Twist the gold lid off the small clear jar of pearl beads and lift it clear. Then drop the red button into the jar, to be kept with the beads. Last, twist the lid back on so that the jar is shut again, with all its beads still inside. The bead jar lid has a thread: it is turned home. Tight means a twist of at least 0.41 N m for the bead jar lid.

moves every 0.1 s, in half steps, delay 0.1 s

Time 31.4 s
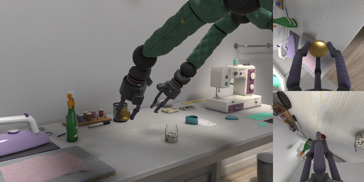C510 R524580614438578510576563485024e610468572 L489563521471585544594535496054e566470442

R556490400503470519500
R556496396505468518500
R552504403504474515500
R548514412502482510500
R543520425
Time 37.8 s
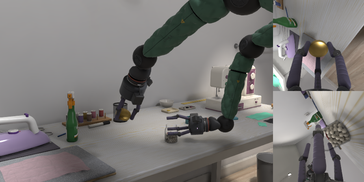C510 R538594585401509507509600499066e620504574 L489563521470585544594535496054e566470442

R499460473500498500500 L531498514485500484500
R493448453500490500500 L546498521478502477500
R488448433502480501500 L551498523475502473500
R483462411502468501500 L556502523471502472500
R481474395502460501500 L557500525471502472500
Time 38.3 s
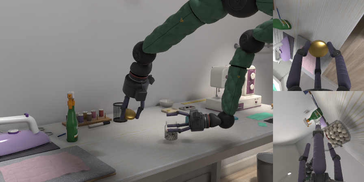C510 R537588580400509503509600500066e620498572 L495563524480591536597525492054e566472447

R481484386500456500500 L555502525471502472500
R481486382499452502500 L555502525472502470500
R483488383500452500500 L552508521472502470500
R482488384500452500500 L550512520473502472500
R483490396500458500500 L551520519478502477500
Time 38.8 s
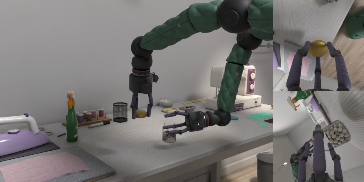C510 R533585559403509475508600502066e616495570 L505564529499598517599503488054e567482460

R487490411500462500500 L552526521483502484500
R493492438500474500500 L554538522
L552550521
L545554518499500497500
L537550515
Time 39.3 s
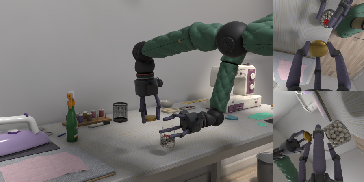C510 R530584543412509454508600504066e611495568 L514571534510599506599491488054e570497469

L525534509
hold
hold
hold
hold
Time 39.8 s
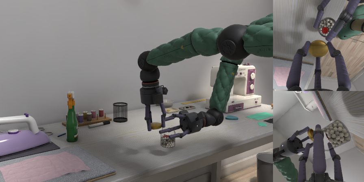C510 R530584542412509453508600504066e611495568 L518578537511599506599490488054e571499471

hold
hold
L504496495
hold
hold
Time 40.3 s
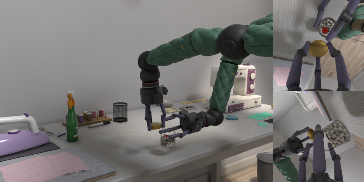C510 R530584543412509453508600504066e611495568 L518578537511599506599490488054e571499471

hold
L504496495
hold
hold
R502496496
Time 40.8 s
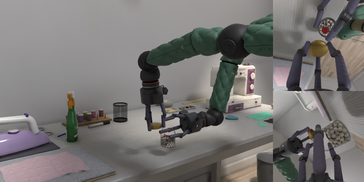C510 R530584543412509453508600504066e611495568 L518578536511599506599490488054e571498471

hold
hold
L517496501
L533498510
L549498518
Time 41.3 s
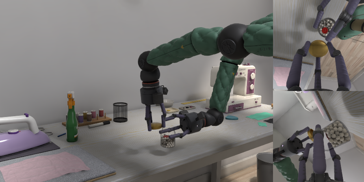C510 R530584542412509453508600504066e611495568 L518578536511599506599490488054e571498471

L556498523
L556498523
L549498518
L538502513
L527504508
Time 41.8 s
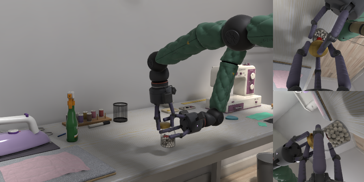C510 R530584542412509453508600504066e611495568 L528578541511599506599490488054e575492472

L520506505
L515502505
L514500504
L514500502
L513502501
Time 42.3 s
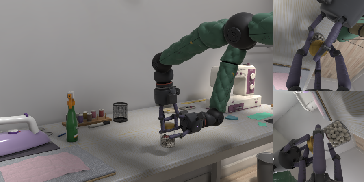C510 R530584542412509453508600504066e611495568 L531579543511599506599490488054e576491473

L511502500499502502500
L509504500495502506500
L509504500492500512500
L507506499491500516500
L505504498493500516500
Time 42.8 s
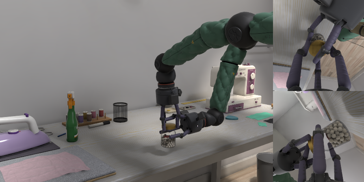C510 R530584542412509453508600504066e611495568 L532580543507600504599493487054e578490474

L502502496494500513500
L501500494
hold
hold
hold
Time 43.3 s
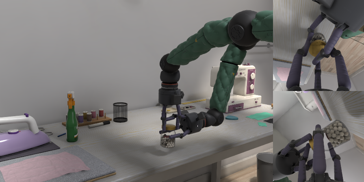C510 R530584542412509453508600504066e611495568 L532581543500600500599500488054e580489475

hold
hold
hold
hold
hold
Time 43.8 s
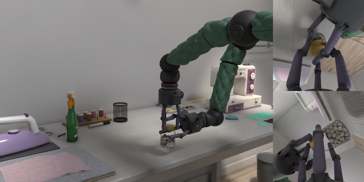C510 R530584542412509453507600504066e611495568 L532581543500600500599500488054e579489475

L502500496500540500500
L502500496500580500500
L502500496500612500500
L502500495500626500500
L502500495502630501500
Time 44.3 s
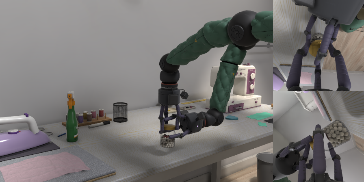C510 R530584542412509454507600505066e611495568 L532581543500600500591500459054e579489475

L502500496502626501510
L502500496502594501500
hold
hold
L501494498502502501500
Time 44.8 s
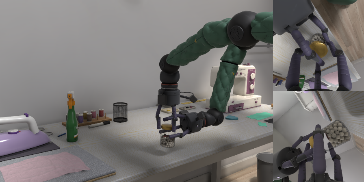C510 R530584543412509454508600504066e611495568 L532581543501600499541499409064e579490476

L502494496502458501500
L503494497502410501500
L502494496502372501500
L503494497500354500500
L502494496500348500500
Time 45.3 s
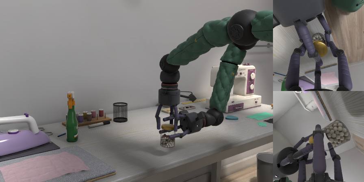C510 R530584542412509453508600504066e611495568 L532581543500600500568500427064e579489475

L502494496500354500500
L502494496500392500500
L501496498500436500500
hold
L503496497500490500478
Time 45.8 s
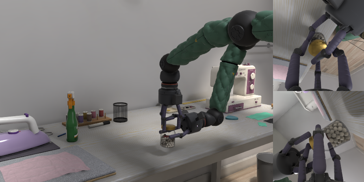C510 R530584542412509453508600504066e611495568 L532581543500600500600500502064e580489475

L503496497
hold
hold
hold
hold
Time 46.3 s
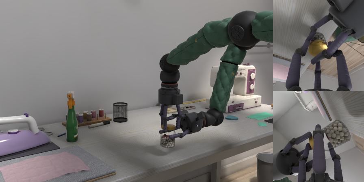C510 R530584542412509453508600504066e611495568 L532581543500600500600500507055e580489475

hold
hold
L502496495500508500500
L502498495500546500500
L502498495500592500500
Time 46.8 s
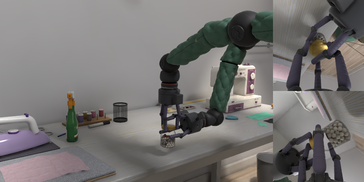C510 R530584542412509453508600504066e611495568 L532581543500600500600500506054e580489475

L502498496500628500500
L503498497500646500500
L503498497502654501500
L503498497502648501510
L503498497502612501500
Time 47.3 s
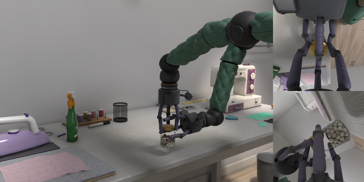C510 R530584542412509453507600505066e611495567 L532581543500600499577499436054e579490476

hold
hold
L502496496
hold
L502496496502494501500
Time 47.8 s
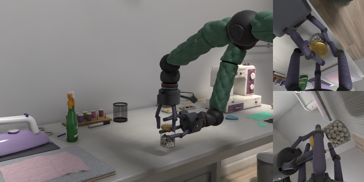C510 R530584542412509453508600504066e611495568 L532581543500600500538500408064e579489475

L503496497500454500500
L503496497500410500500
L503496497500372500500
L502496496502356501500
L502496496502348501500
